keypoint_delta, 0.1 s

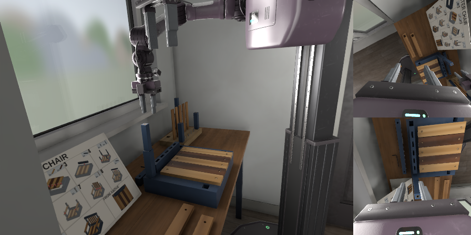R -130 207 830, 0 100 0, 91 0 -41, 36. L -29 -30 459, 0 100 1, -59 -1 81, 63. Base. Camera 546, -2 29 96, 100 7 0

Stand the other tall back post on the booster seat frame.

R509501554500499502500499501 L500500502500500499500499499 B500500500
